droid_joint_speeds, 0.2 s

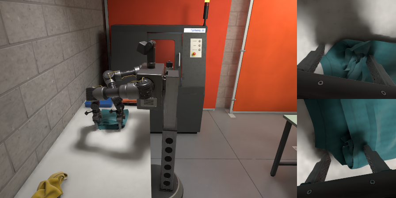R joints 84 -11 -125 111 -68 -13 28, 316 -41 27, 1 -15 -99, 6 -99 15, 70. L joints 81 -3 -115 71 -57 1 -10, 520 -24 27, 0 -13 -99, 6 -99 13, 88. Torso joints 797. Base. Camera -98 1474 934, 10 -92 -39, -99 -12 1

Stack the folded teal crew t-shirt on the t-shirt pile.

[-0.04, -0.03, -0.02, -0.06, 0.01, -0.01, -0.02, 0.36, -0.03, 0.00, -0.02, -0.03, 0.01, -0.01, -0.03, 0.20, 0.000, 0.000, 0.000, 0.00]
